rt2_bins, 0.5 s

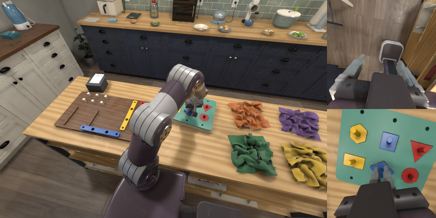R -105 -637 80, 7 -26 -96, -96 -27 0, 15. L 315 231 187, 0 0 -100, 0 -100 0, 94. Base. Head -78 51. Camera -45 -76 752, 13 -61 -78, -98 -21 0

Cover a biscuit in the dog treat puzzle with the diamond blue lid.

0 128 129 125 128 128 128 235 128 128 128 128 128 128 0 128 128 128 128 128
